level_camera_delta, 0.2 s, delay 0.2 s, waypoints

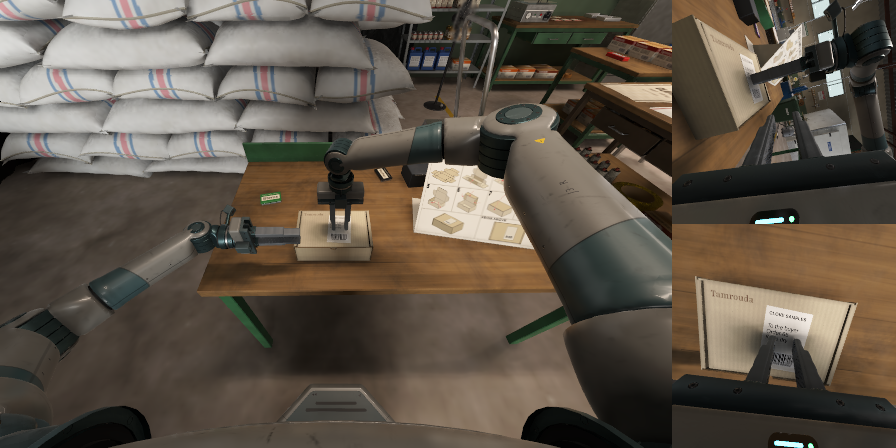R 14 582 498, 0 100 0, 100 0 1, 30. L -114 527 411, 99 8 7, 9 -99 -13, 30. Base. Head 0 49. Camera 677, 0 76 66, 100 0 0

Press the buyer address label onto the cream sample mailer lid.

R500496464500501501500 L500500499500500500500 B500500500 E499500
